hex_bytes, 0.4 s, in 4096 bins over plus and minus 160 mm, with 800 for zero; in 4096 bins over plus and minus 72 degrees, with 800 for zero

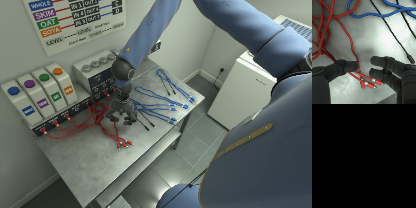R -106 830 541, -8 100 -2, 100 8 -1, 24, tips 0 -24 159, 15 23 160, -15 23 160. Base. Camera 898, 8 77 63, 100 -10 0

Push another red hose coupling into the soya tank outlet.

59E90E88E7BF7E544ED79800800800800800800800800800800800800
